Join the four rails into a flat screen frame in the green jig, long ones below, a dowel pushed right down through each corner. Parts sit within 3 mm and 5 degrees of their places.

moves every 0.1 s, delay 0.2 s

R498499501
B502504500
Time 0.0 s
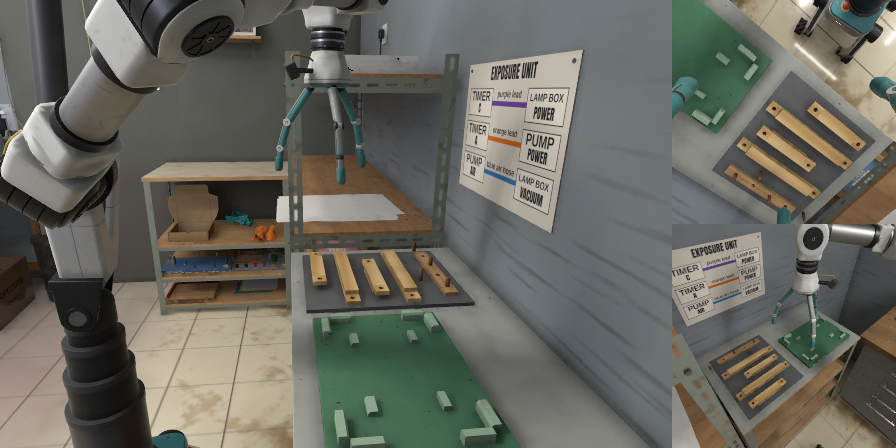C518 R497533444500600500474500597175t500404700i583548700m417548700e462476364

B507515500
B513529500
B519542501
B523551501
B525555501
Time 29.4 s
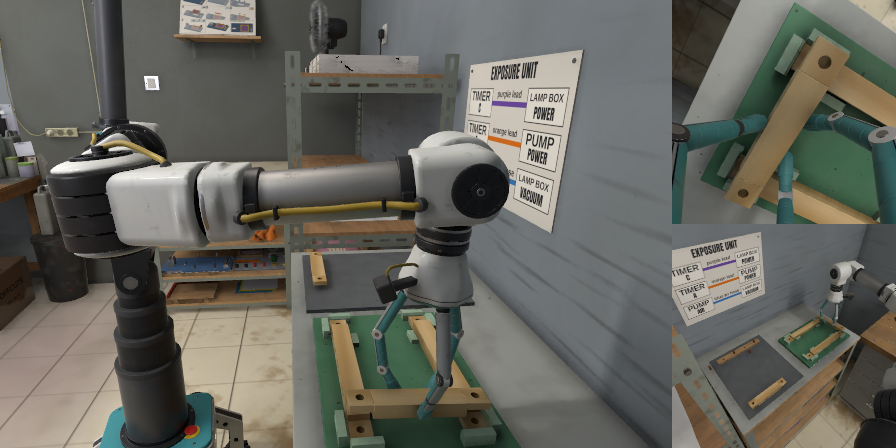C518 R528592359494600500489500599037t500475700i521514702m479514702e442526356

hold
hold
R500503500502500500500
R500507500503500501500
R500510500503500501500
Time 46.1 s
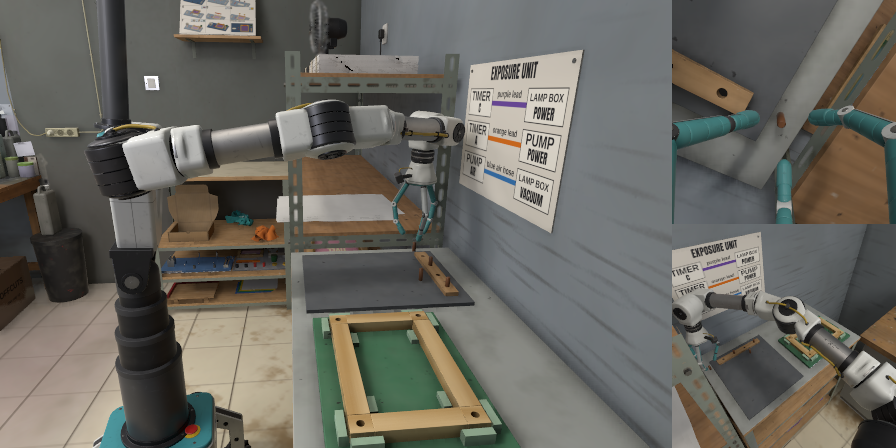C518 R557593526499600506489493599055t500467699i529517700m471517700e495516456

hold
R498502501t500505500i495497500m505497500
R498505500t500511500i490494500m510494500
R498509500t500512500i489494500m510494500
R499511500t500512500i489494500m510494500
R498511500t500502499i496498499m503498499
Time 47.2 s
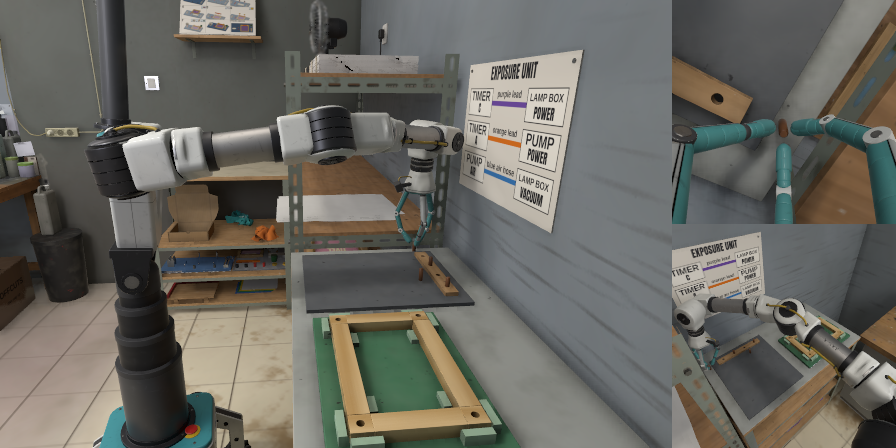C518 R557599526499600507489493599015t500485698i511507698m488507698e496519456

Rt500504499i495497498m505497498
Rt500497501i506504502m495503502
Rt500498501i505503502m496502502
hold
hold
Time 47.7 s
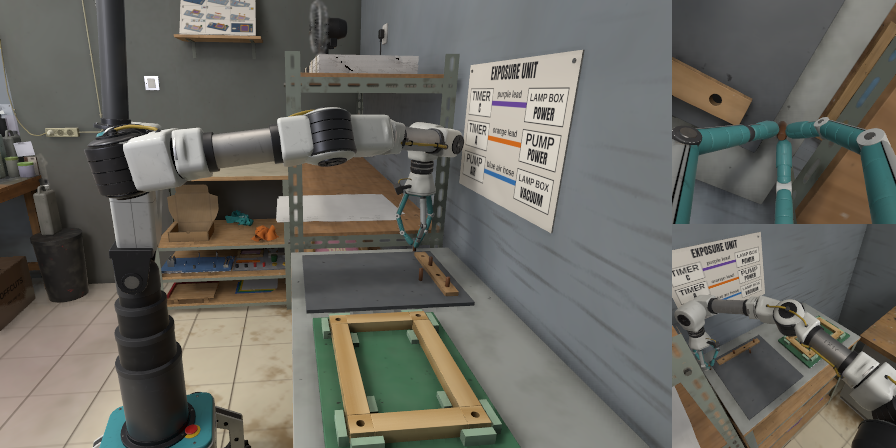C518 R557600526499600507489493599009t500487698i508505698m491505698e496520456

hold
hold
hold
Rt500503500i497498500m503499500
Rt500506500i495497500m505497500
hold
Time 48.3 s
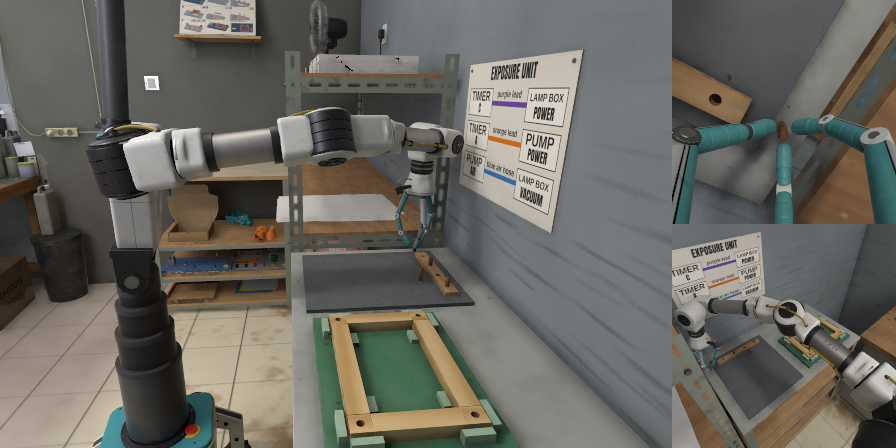C518 R557600526499600507489493599017t500485700i513508700m487507700e496520456

Rt500504498i495497498m505497498
Rt500507497i490494496m509495496
Rt500508497m509494496
Ri490495496m509495497
hold
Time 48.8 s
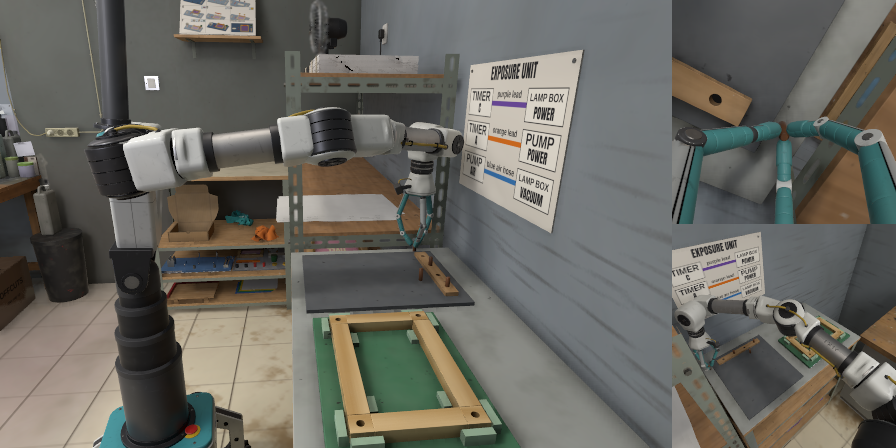C518 R557600526499600507489493599006t500490699i508504699m492505699e496520456

Rm509494496
hold
R498497500
R498485500
R497472498
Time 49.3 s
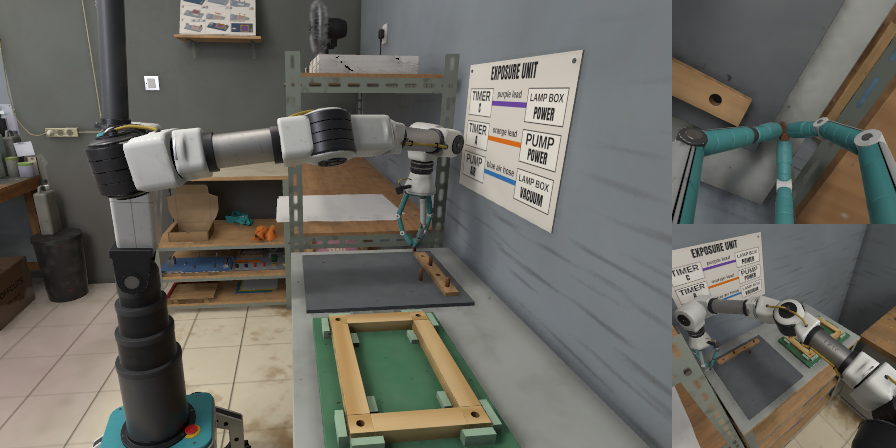C518 R557600526499600507489493599005t500491699i508505699m492505699e496520456

R491459487
R484455473
R476464456499500500500e496469447
R471476446
R468489441
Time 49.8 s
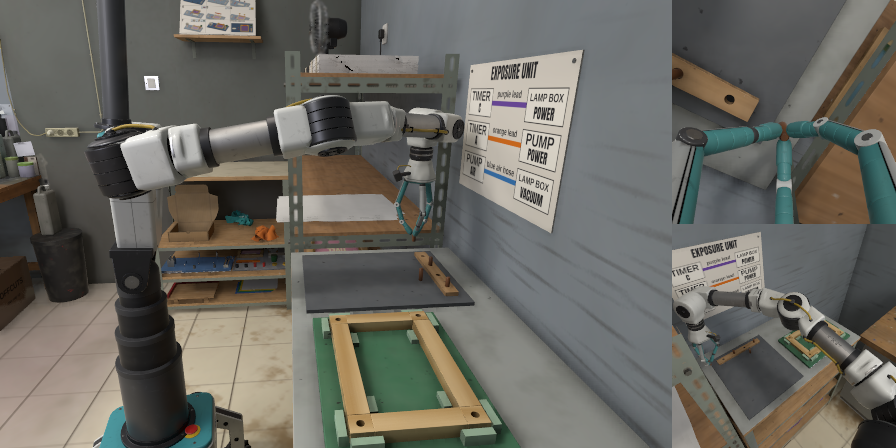C518 R555589522499600507489493599005t500491699i508505699m492505699e495513450

R467496439499500501500
R466498438498500501500
R466499438
R466498439
R466499439498500501500
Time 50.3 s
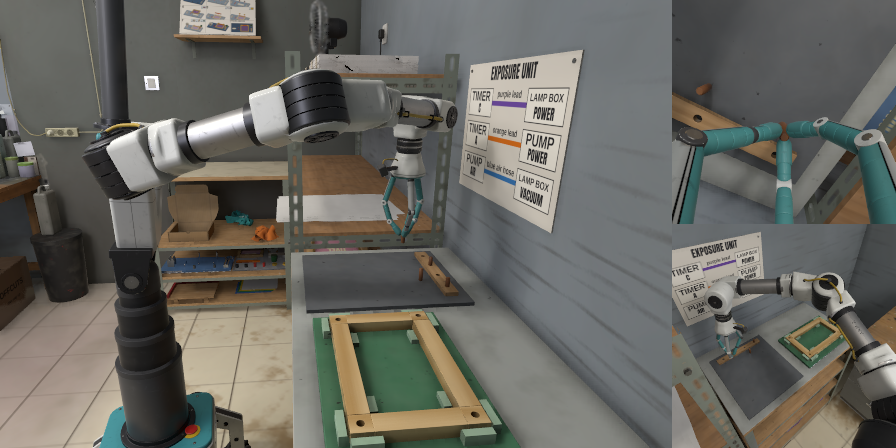C518 R543583497500600506489495599005t500491699i508505699m492505699e490504420

R467499439
R467499439
R466499439498500501500e465508445
R466499439e461510446
R466499439498500500500
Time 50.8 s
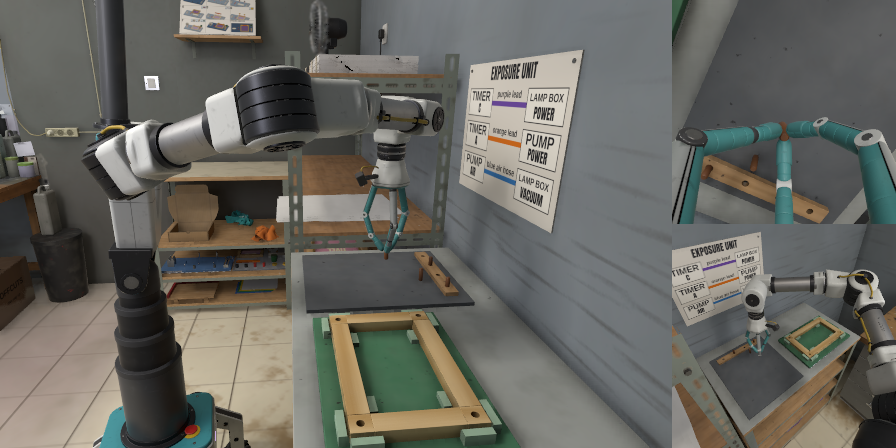C518 R529583470500600504489496599005t500491699i508505699m492505699e479505393

R467499439
R467499439498500501500
R467499439498500501500
R467502440
R468505443498500500500
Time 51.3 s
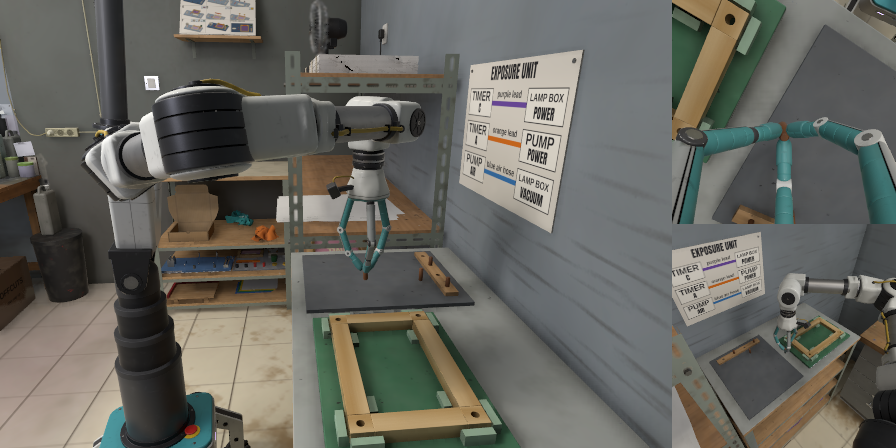C518 R515583443500600503489498599005t500491699i508505699m492505699e460511370

R474510454
R481514468
R490511483
hold
R498500499499500501500
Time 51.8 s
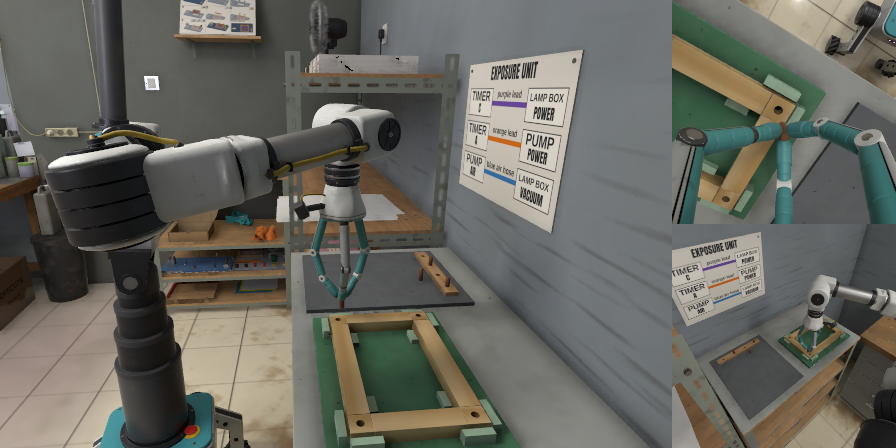C518 R504587420501600501489499599005t500491699i508504699m492505699e441525356

hold
hold
hold
R498501502
R498503502t500506498i490494495
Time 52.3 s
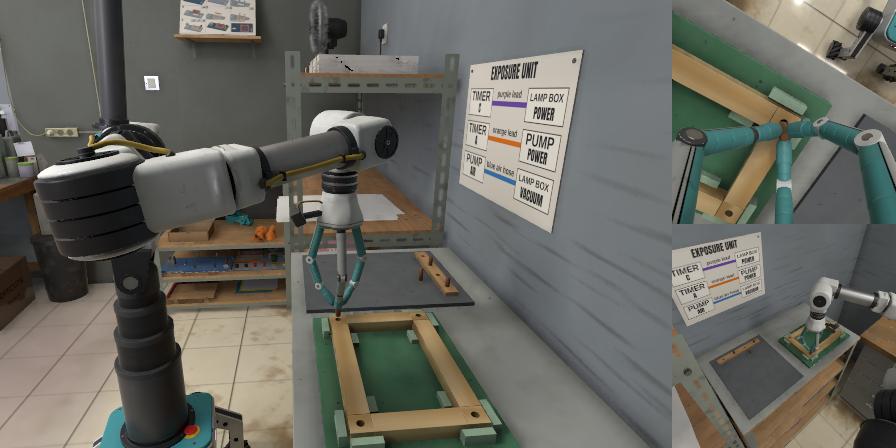C518 R502588418500600500489500599005t500491699i508504699m492505699e440526355

R499504502
R499505501
R499505501
R499506501
R499505500
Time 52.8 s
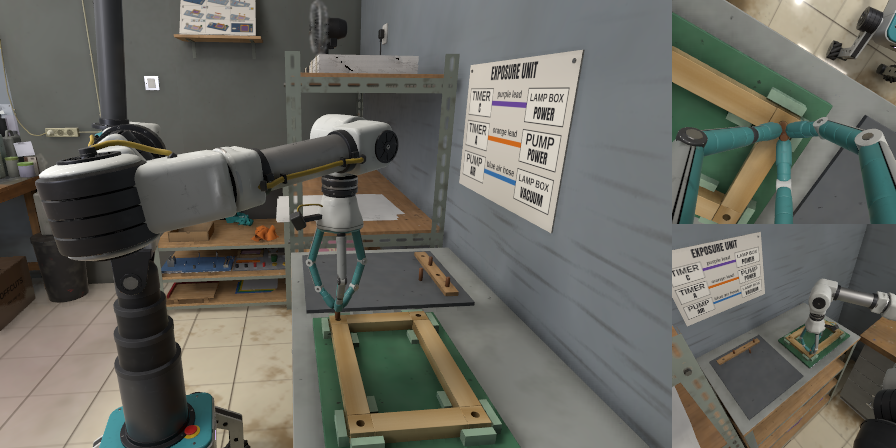C518 R502590418499600500489500599005t500491699i508504699m492504699e440526355

R499506500
R499506500
R499506500
R499506500
R499505500
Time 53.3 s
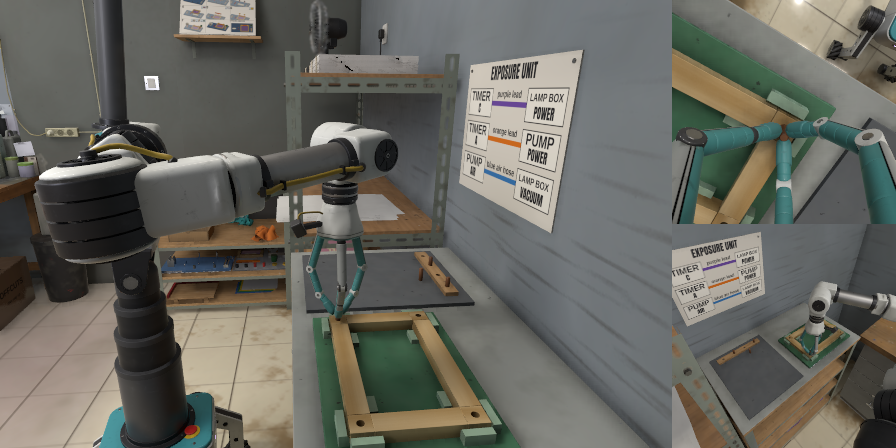C518 R503593418499600500489500599005t500491699i508504699m492504699e440527355

R499503501
R499501501
hold
hold
hold
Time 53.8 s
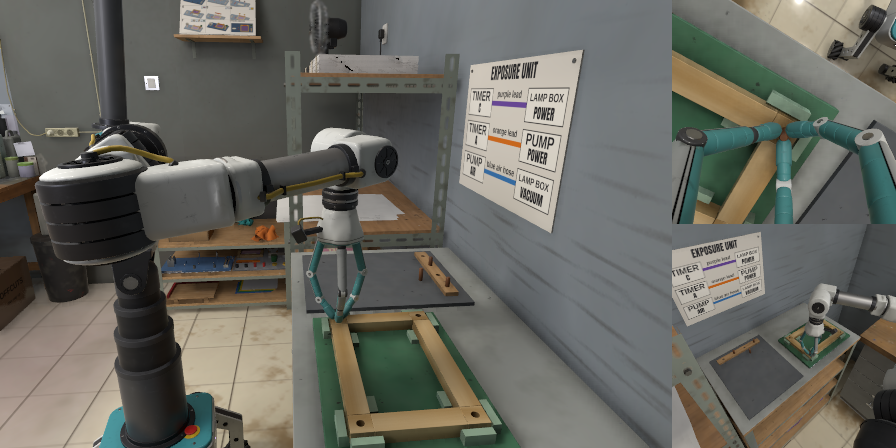C518 R503595418500600500489500599005t500491699i508504699m492504699e440527355

Rt500505499i493496498m507496498
Rt500502499i498499499m502499499
Rt500499500i501500500m499500500
Rt500498500i501501500m499501500
Rt500498500i501501500m498501500
Rt500497500i502501500m498501500
Rt500494500i505503500m494503500
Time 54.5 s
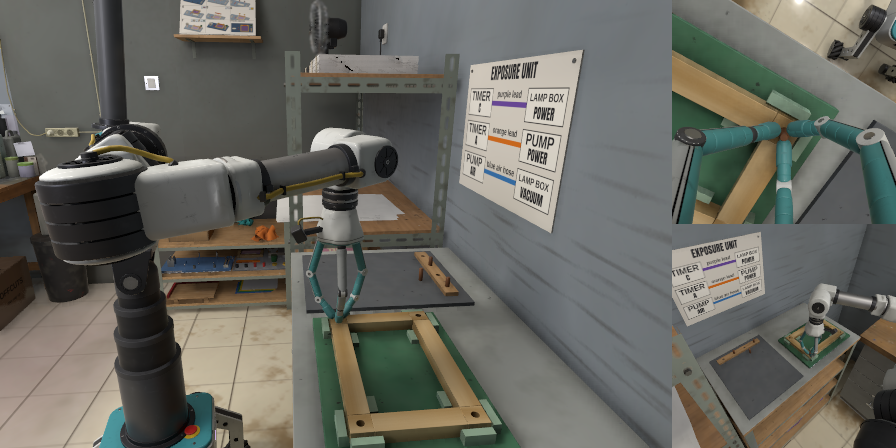C518 R503595418500600500489500599008t500489699i509505699m491505699e440527355

Rt500491501i509505501m491505501
Rt500490501i509506501m491505501
Rt500492501i507505501m493504501
R499498501i505504501m495503501
R501488504i499500500
